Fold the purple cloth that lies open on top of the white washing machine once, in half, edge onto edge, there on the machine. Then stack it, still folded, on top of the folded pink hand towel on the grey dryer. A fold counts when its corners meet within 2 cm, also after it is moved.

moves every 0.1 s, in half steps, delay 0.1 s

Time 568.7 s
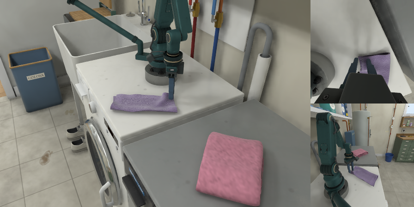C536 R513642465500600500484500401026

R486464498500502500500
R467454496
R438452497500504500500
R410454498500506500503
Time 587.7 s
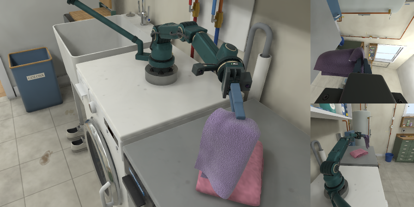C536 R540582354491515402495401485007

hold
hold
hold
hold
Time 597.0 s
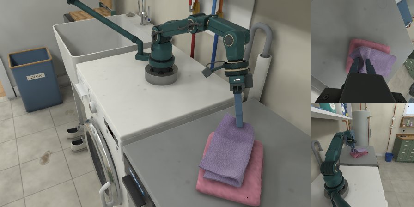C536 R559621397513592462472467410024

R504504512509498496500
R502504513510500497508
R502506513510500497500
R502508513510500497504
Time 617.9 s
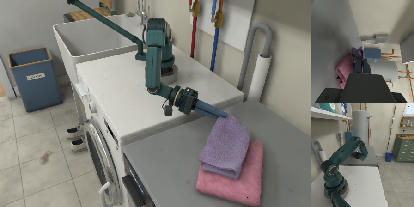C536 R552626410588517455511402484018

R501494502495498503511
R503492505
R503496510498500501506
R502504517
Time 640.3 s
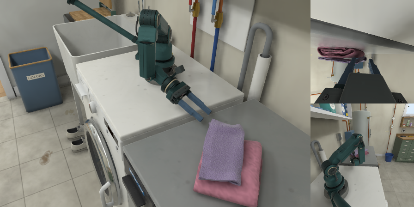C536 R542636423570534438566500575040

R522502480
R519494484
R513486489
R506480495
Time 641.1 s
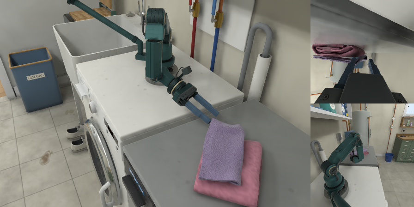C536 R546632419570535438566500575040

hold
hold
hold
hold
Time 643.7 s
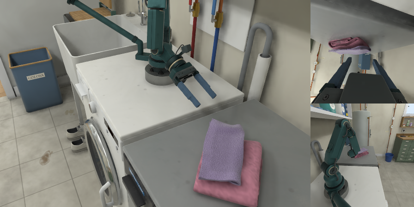C536 R539618423555545430579500561066

R502470495506512504500
R502474495504510503504
R502480495504508503500
R503486496
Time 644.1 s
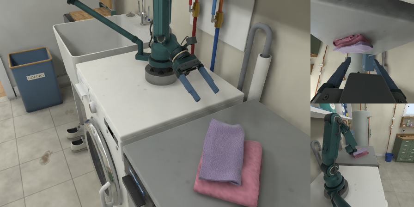C536 R539613422549549428583499556070

R501492497
hold
hold
hold
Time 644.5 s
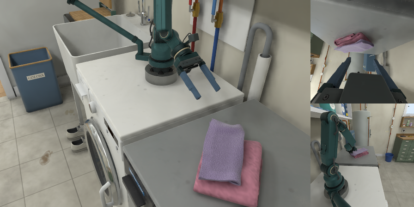C536 R540611422547550427584500555070

R499496503501502502500
R496494504501502502503
R494488510504504503500
R490484512
R489480514505504502500
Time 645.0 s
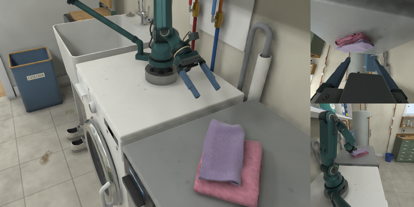C536 R539610423546551427584500554073

R489478514504506503503
R489478514505506502500
R487476515504506503500
R487478515506506504500
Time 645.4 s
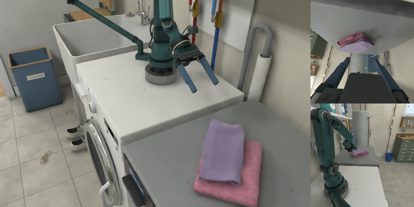C536 R537606425543554427586500551076

R485478514504506504503
R487478513506506504500
R486478512504506503500
R491480509
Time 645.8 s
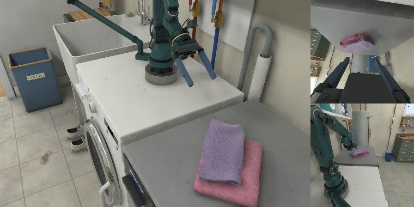C536 R535603428540557428588500548079

R492484506501504502500
hold
hold
hold
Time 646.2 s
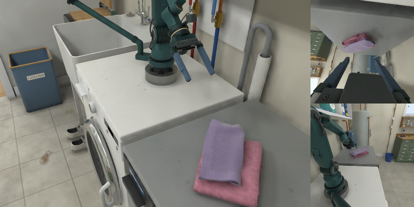C536 R534600429538557427588501547079

hold
hold
hold
hold
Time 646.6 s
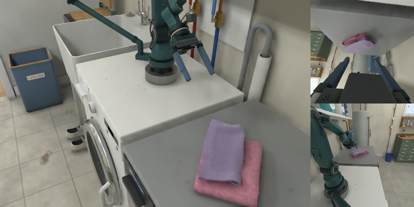C536 R533600429538558427589501546079

hold
hold
hold
hold
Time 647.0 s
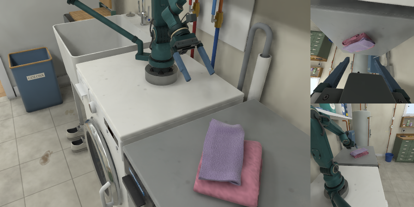C536 R533600429538558427589501546079

done
